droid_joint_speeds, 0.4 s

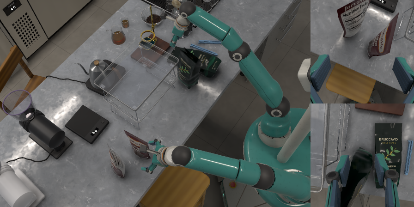R joints 27 28 30 -18 95 -1, 486 -563 288, 24 -14 -96, -56 -83 -1, 41. L joints -23 43 47 -9 57 -1, 688 6 286, 56 -37 -74, -39 -91 16, 96. Torso joints 527. Camera 610 506 1572, 1 -50 -87, -99 12 -8

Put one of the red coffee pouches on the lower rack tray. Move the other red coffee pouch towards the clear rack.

[-0.56, 0.09, -0.09, -0.24, 0.09, 0.38, 0.49, 0.28, 0.26, -0.14, 0.65, -0.73, -0.94, 0.00, 0.000]
